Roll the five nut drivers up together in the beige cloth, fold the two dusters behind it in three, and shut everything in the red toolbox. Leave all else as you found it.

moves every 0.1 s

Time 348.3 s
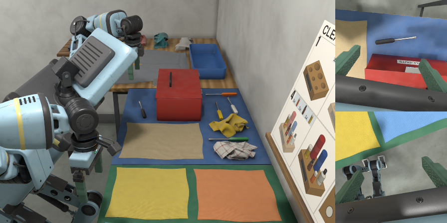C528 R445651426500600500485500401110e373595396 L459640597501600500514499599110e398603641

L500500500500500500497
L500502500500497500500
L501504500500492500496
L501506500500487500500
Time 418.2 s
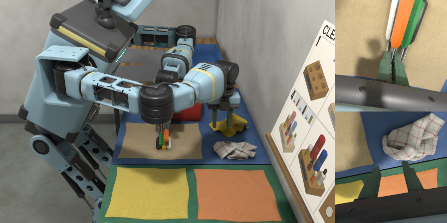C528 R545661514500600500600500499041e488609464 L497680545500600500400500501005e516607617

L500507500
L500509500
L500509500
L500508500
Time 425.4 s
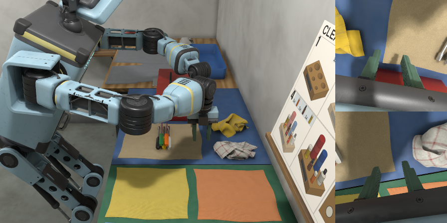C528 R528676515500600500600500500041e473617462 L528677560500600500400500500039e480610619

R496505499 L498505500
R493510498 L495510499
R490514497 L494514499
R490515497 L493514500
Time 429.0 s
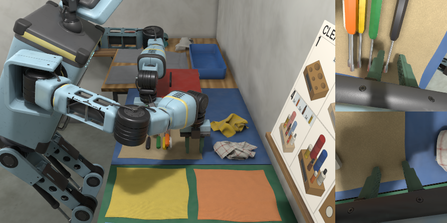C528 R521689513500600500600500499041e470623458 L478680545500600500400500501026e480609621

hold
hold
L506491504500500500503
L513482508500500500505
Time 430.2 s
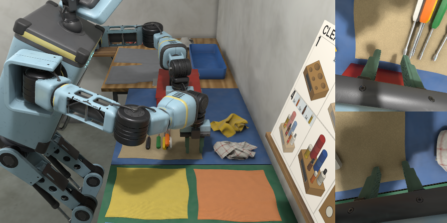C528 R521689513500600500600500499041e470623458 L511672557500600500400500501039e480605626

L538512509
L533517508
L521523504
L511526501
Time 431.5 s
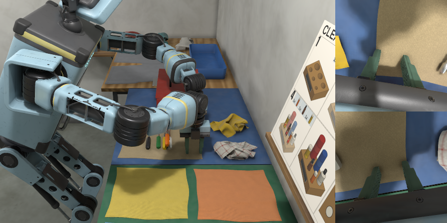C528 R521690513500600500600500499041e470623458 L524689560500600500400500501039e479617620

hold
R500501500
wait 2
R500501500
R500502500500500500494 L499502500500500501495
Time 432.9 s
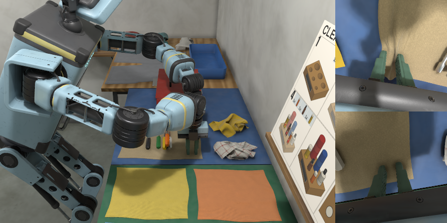C528 R519691513500600500600500499019e469624456 L522689560500600500400500501019e479617621

R497500501 L496502501
R497500500500500500496 L496502500500500500496
R497500500 L496502500
R497501500 L496502501501500501497
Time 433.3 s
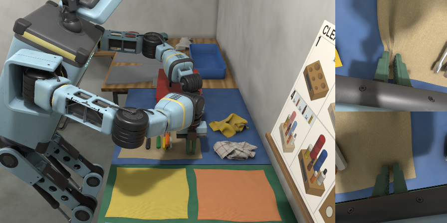C528 R518691513500600500600500499009e469624456 L521689560501600500400501501010e479616622

R497501500 L496502501
R498500500 L496502500
R499500500500500500497
hold
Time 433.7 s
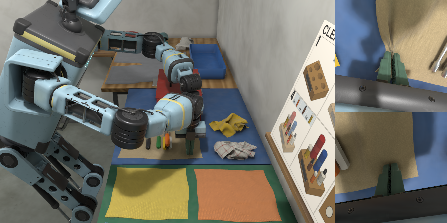C528 R517691513500600500600500499002e468624455 L520689560500600500400500501005e479616622

R500500500500500500495 L499502501500500500495
hold
L499502501
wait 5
R502498500500500500518
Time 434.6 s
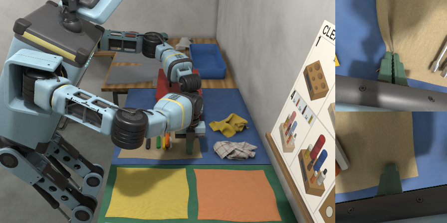C528 R517691513500600500600500499000e468624455 L520689560501600500400501501002e479616623

R504497500500500500538
R508497501
R510498501500500500525
R508501501
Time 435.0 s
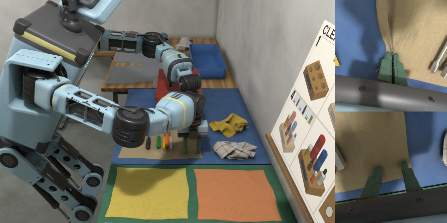C528 R520690513500600500600500499040e469624457 L520689560501600500400501501002e479616623

R505505500
R502506500
R501505500
R500504500
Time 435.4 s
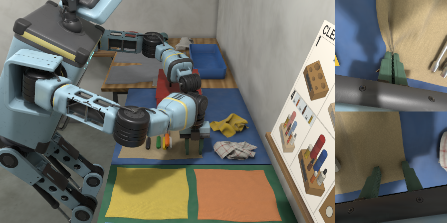C528 R521691513500600500600500499040e470624458 L520689560501600500400501501002e479616623

hold
hold
hold
R499503500500500500494
R498502500500500500490
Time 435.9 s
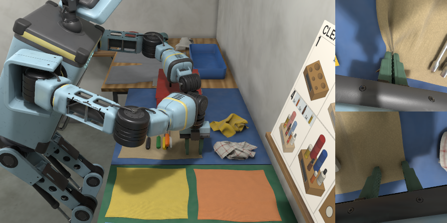C528 R521691513500600500600500499039e470624458 L520689560501600500400501501002e479616623

R497502500
R496502500500500500494
R496502500
R497502499500500500495
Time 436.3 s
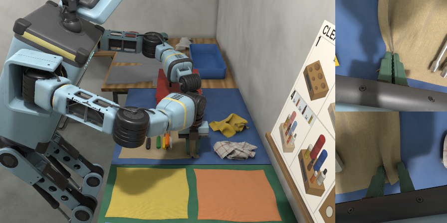C528 R520691514500600501600500499024e469624457 L520689560501600500400501501002e479616623

R497502499
R497502499499500500495
R496502500
R496502500500500501496
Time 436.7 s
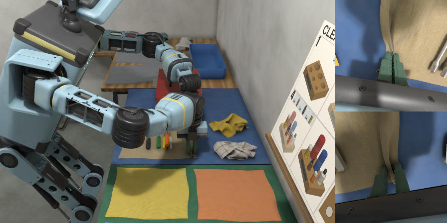C528 R519691514501600500600499500014e469624457 L520689560501600500400501501002e479616623

R496502499
R497502499500500500497
R497502500
R497502500
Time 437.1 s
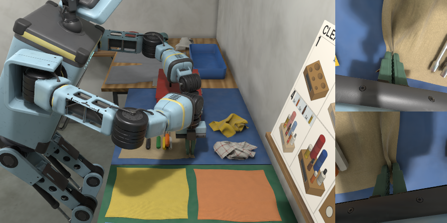C528 R518691514500600500600500499008e469624456 L520689560501600500400501501002e479616623

hold
R498502499
hold
hold
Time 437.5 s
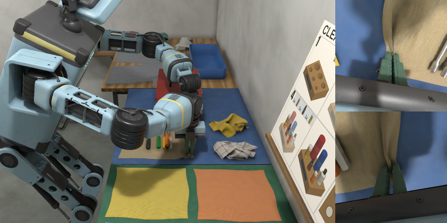C528 R517691514501600500600499500008e468624455 L520689560501600500400501501002e479616623

hold
hold
hold
hold
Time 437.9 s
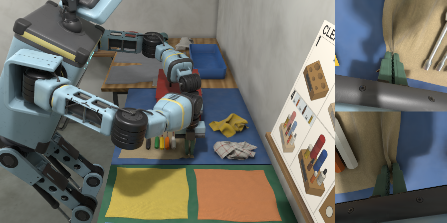C528 R517691514501600500600499500008e468624455 L520689560501600500400501501002e479616623

hold
hold
hold
hold
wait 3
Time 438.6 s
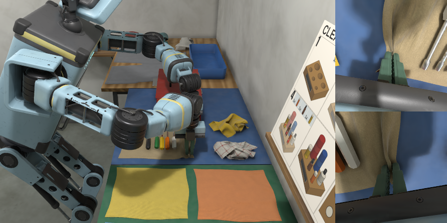C528 R517691514501600500600499500008e468624455 L520689560501600500400501501002e479616623

hold
hold
hold
hold
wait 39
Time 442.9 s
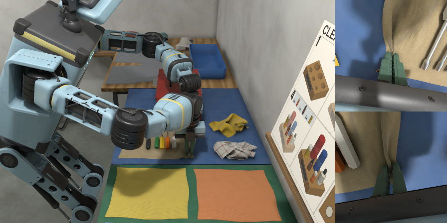C528 R517691514501600500600499500008e468624455 L520689560501600500400501501002e479616623

R499498500 L499498501
R498494500 L498494501
R498490500 L497489501
R497487499 L496487500
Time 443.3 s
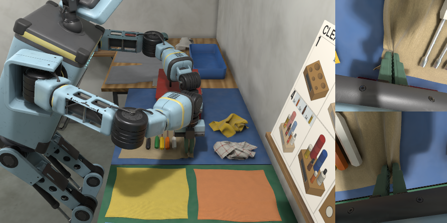C528 R516689514500600500600500500007e468624455 L519687560500600500400500501002e479615624

R495486499500500499500 L495486499500500499500
R493488500 L493487500
R491489500500500498500 L490489500500500498500
R490490500500501497500e497493492 L489490501500500497500
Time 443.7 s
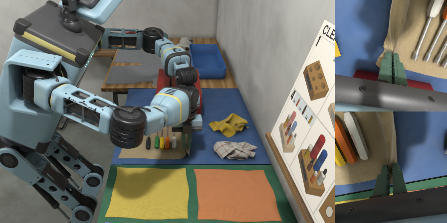C528 R513683514502600500600498500007e467621452 L516681560502600500400502501002e479611626

R488491500500500497500e496492490 L488490500500500497500
R487492500500500497500 L488491500500500497500e499489508
R487493500500500497500 L487493500500500497500
R487493500500500497500 L487493500500500497500
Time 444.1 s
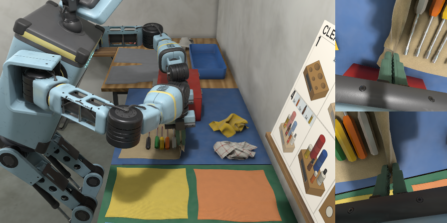C528 R508679514507600500600493499007e465618448 L511677560508600500400508501002e479607630

R486495500500500497500 L486496501500500498500
R487495500500500497500 L486495501500500498500
R486496500500500497500 L486496500500500498500
R486497499500500497500 L486497500500500497500
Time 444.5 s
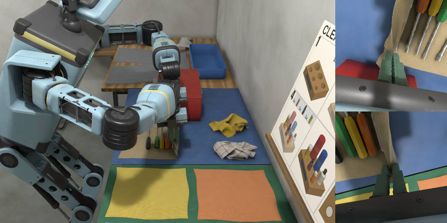C528 R503677514511599500599489499007e463618445 L506675560511599500401511501002e479605633

R485499500500500498500 L485498500500500497500
R485499500500500498500 L485499500500500497500
R485499500500500498500 L485499500500500498500
R485500500500500498500 L485499500500500498500
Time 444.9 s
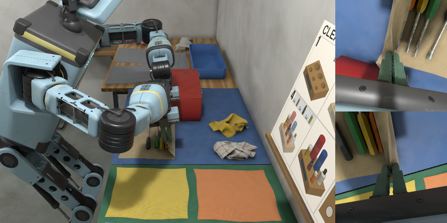C528 R496676514515599500599485499007e461618442 L498675560516599500401516501002e478604634

R485500500500500497500 L485500500500500498500
R485500500500500497500 L485501500500500497500
R485501500501500498500 L485501500500500497500
R485502500501500498500e494513496 L485501500500500498500
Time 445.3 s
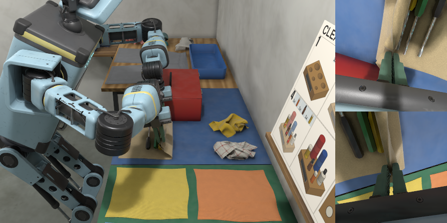C528 R490676514519598500598481499007e459619440 L492675560520598500402520501002e478603635

R485502500500500498500e492526497 L485502501500500498500e500496499
R485503500500500498500e490533499 L485503501500500498500
R486503500500500497500e489532500 L485502500500500498500
R486503500500500497500e488530501 L485503500501500498500
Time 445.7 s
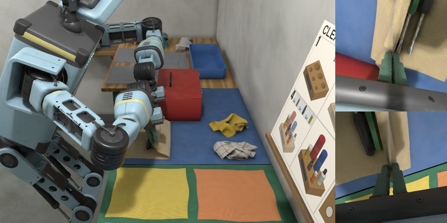C528 R483678514523597500597477499007e455631439 L486676560523597499403523501002e478602635

R486503500500500498500e488527502 L486504500501500498500
R486505500500500498500e489525502 L486505500500500498500
R486506500500501498500e489523502 L486506500500500498500
R486506501500501498500e490520502 L486506501500500498500
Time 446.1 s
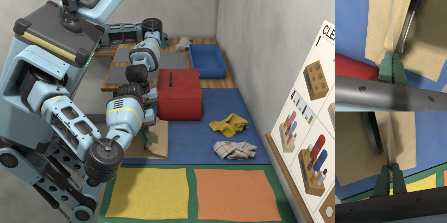C528 R478679514526597500597474499007e450642440 L480678560526597500403526501002e479603633

R488506501500500498500e490517502 L487506500
R489507500e490516501 L488507500500500499500
R490506500500500499500e491513501 L490506500500500499500
R491505500500500499500e492510501 L491505500500500499500
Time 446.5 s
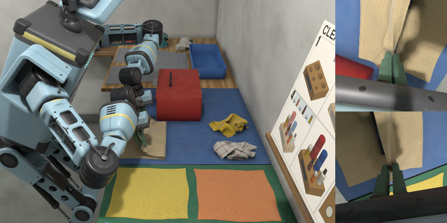C528 R473682514528596500596472499007e446649441 L475680560528596500404528501002e479605631

R493504500500500499500e494508500 L493504500500500499500
R494504500e495506500 L494504500
Re497504500
hold
